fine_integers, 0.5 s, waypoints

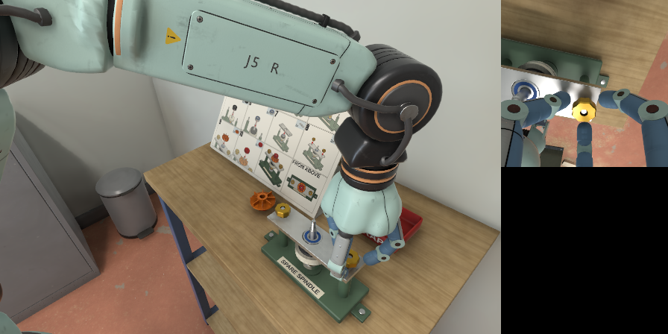R 441 -270 115, -1 0 -100, -30 -95 0, 37, tips 0 -26 146, 23 13 146, -23 13 146. Base. Camera 183 -404 486, 47 65 -59, 77 -63 -9
44140,-26984,11491,-31016,4826,114,3676,0,-2599,14625,2308,1291,14619,-2313,1334,14642,0,0,0

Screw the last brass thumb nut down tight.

44108,-27007,11491,-28393,-13182,40,3751,0,-2609,14624,2319,1282,14613,-2330,1364,14646,-1,-15,0
